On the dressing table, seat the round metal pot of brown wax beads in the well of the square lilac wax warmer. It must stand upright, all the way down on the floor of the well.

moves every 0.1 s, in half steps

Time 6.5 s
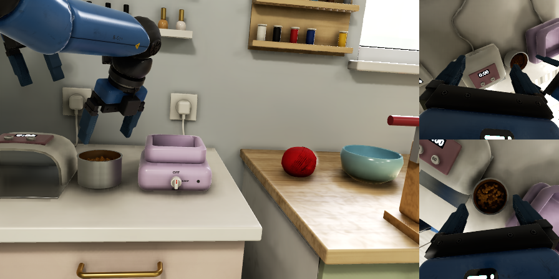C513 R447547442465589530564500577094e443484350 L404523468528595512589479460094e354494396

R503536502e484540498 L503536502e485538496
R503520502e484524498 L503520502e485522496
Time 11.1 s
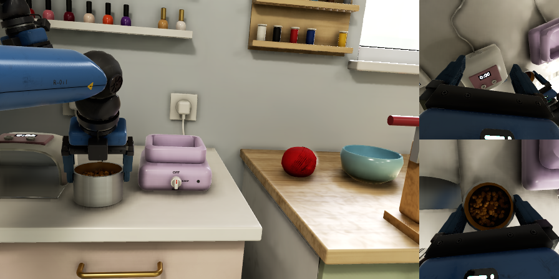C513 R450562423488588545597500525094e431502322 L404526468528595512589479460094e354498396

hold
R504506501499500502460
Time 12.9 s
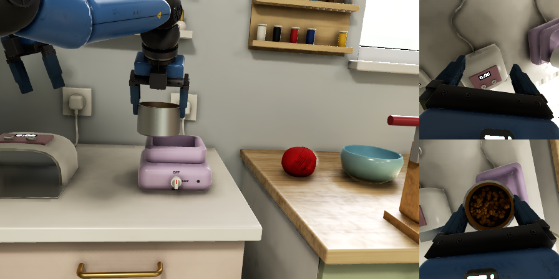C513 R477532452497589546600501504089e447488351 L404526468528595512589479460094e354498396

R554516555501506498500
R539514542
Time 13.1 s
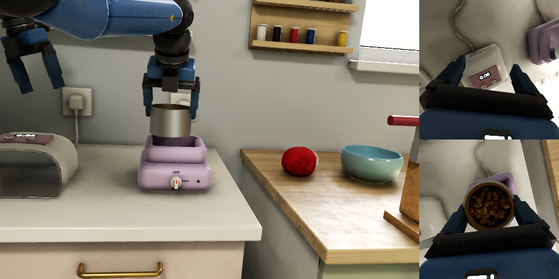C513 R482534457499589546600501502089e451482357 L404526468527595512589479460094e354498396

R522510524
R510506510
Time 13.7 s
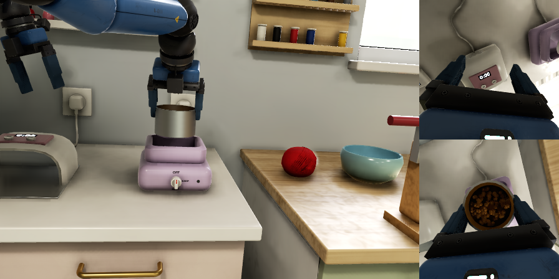C513 R483534459499588547600500502089e453479360 L404526468528595512589479460094e354498396

hold
R504506505
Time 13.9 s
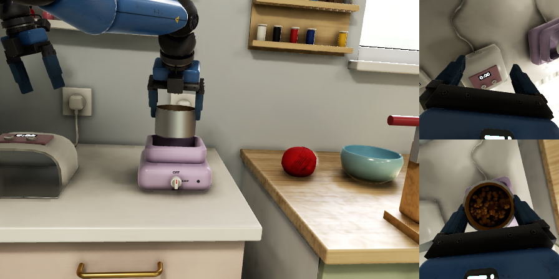C513 R483534459499588547600500502089e453479360 L404526468528595512589479460094e354498396

hold
hold
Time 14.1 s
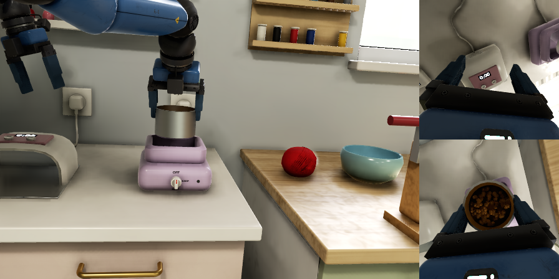C513 R483535459499588547600500502089e453478360 L404526468528595512589479460094e354498396

R503504502
R504514501
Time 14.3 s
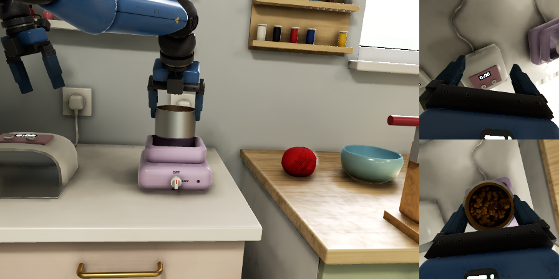C513 R483535459499588547600500502089e453478360 L404526468528595512589479460094e354498396

R504526501
R504536501
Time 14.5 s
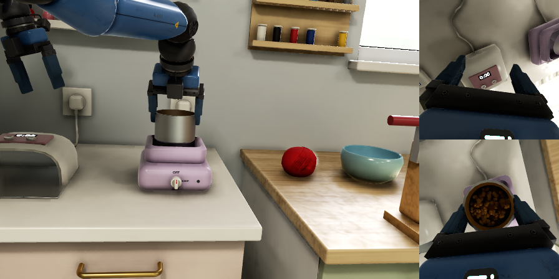C513 R483538459499588547600500502089e453478360 L404526468528595512589479460094e354498396

R505542504
R505538504
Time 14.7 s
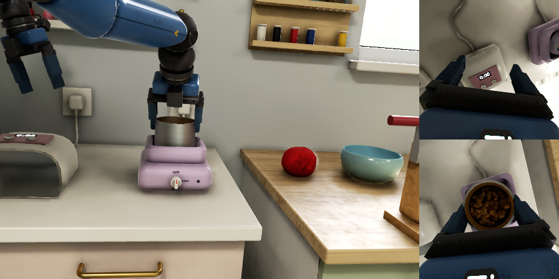C513 R483542459499588547600500502089e453477361 L404526468528595512589479460094e354498396

R503532502
R503526502
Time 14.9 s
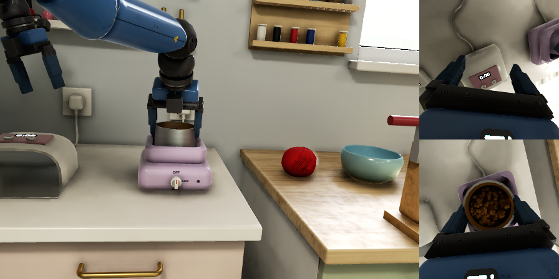C513 R483545459499589546600500502089e453477362 L404526468528595512589479460094e354498396

R503520502
R505512504
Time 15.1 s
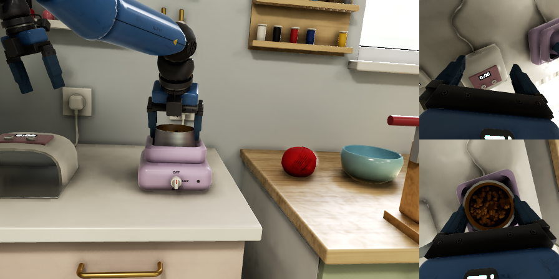C513 R483546459499588547600500502089e454476362 L404526468528595512589479460094e354498396

hold
hold
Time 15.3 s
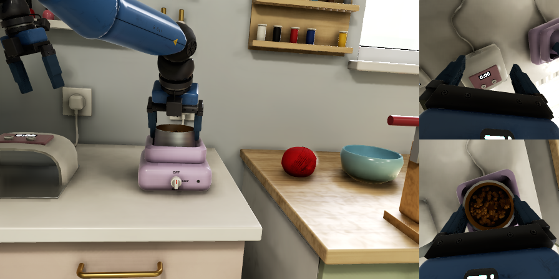C513 R483546459499588547600500502089e454476362 L404526468528595512589479460094e354498396

hold
R504510505500500500510
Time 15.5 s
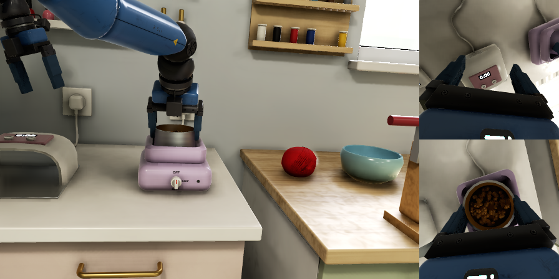C513 R483546459499588547600500502089e454476362 L404526468528595512589479460094e354498396

hold
hold
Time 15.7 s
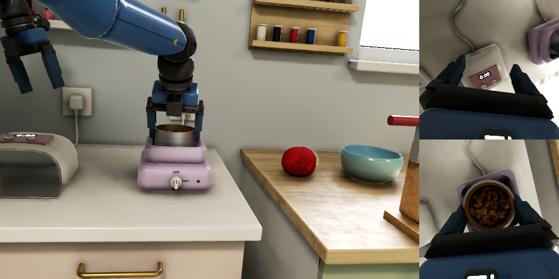C513 R483546459499589547600500502094e454476362 L404526468528595512589479460094e354498396

hold
R504500501
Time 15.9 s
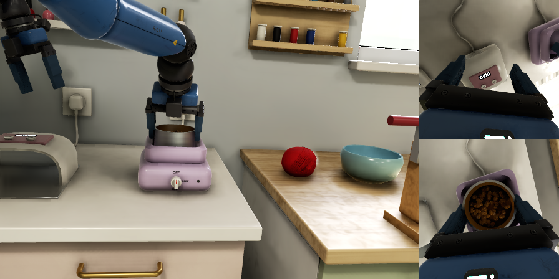C513 R483547459499588547600500502094e454476362 L404526468528595512589479460094e354498396

R505488494
R505476486
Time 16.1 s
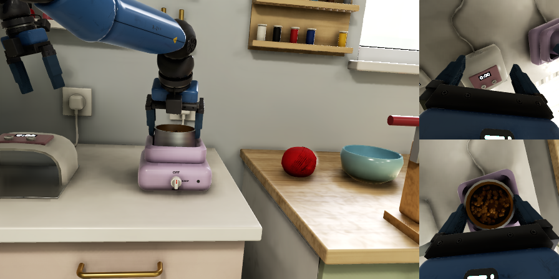C513 R483545458499588547600500502094e453478361 L404526468528595512589479460094e354498396

R504466481
R505452474
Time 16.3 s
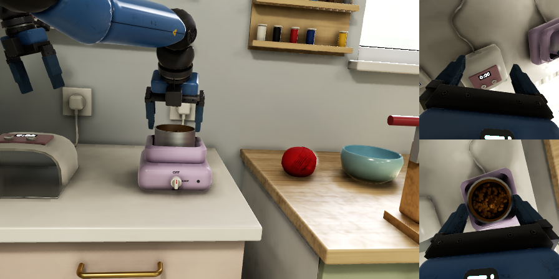C513 R483539455499588547600500502094e452481358 L404526468528595512589479460094e354498396

R507440468
R505438466499500502500
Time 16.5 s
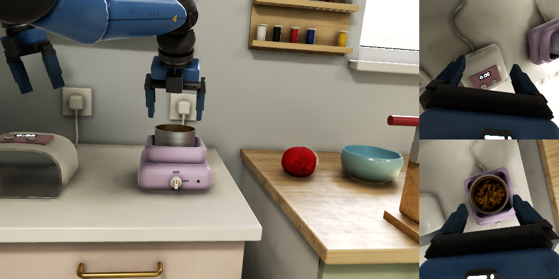C513 R483531451499588547600500502094e451484354 L404526468528595512589479460094e354498396

R504440468
R505450474
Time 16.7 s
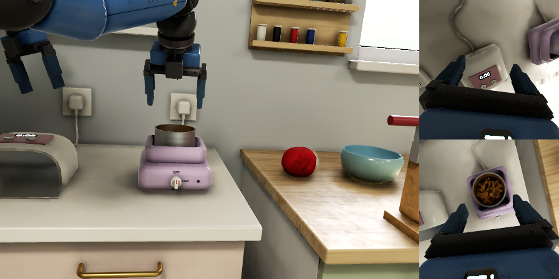C513 R483524448499588547600500502094e450486351 L404526468528595512589479460094e354498396

R506464482
R504482491
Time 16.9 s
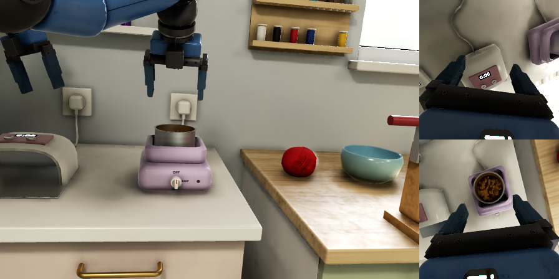C513 R484521446499588547600500502094e450487350 L404526468528595512589479460094e354498396

R504496498
hold
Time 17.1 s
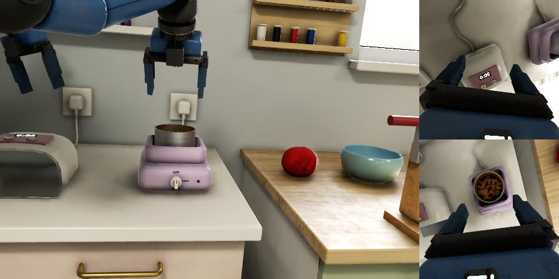C513 R484520445499589546600500502094e450487349 L404526468528595512589479460094e354498396

hold
hold
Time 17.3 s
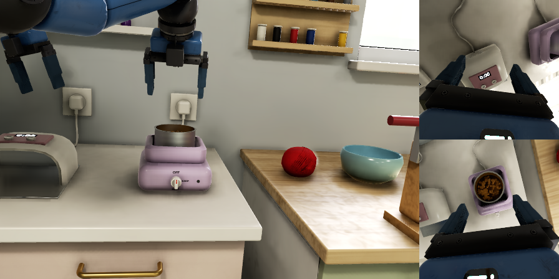C513 R484520445499589546600500502094e450487350 L404526468528595512589479460094e354498396

hold
hold
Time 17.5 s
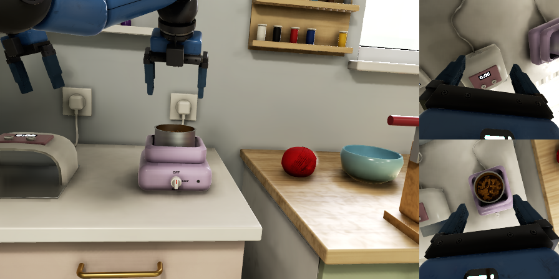C513 R484520445499589546600500502094e450487350 L404526468528595512589479460094e354498396

hold
hold
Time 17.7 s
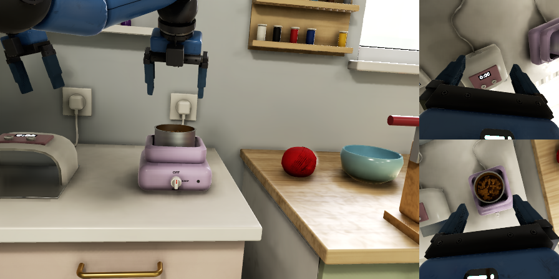C513 R484520445499589546600500502094e450487350 L404526468528595512589479460094e354498396

hold
hold
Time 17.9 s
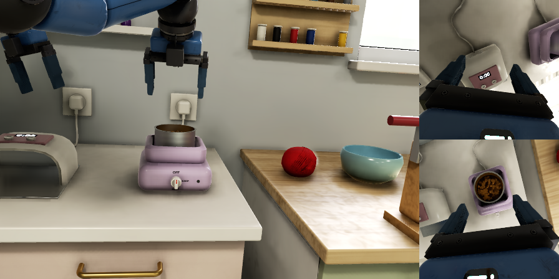C513 R484520445499589546600500502094e450487350 L404526468528595512589479460094e354498396

hold
hold
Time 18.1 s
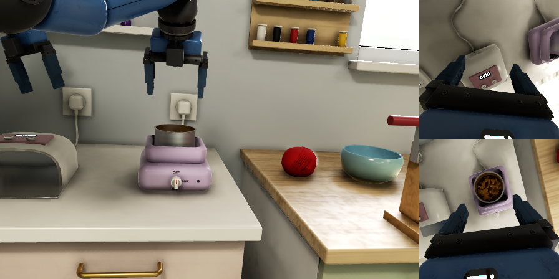C513 R484520445499589546600500502094e450487350 L404526468528595512589479460094e354498396

hold
hold
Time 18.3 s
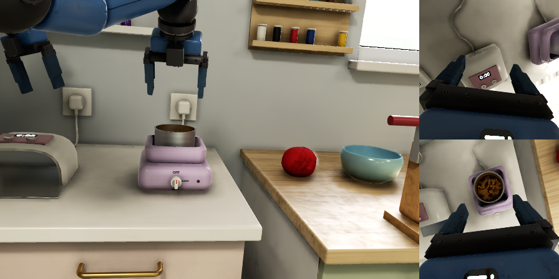C513 R484520445499589546600500502094e450487350 L404526468528595512589479460094e354498396

done
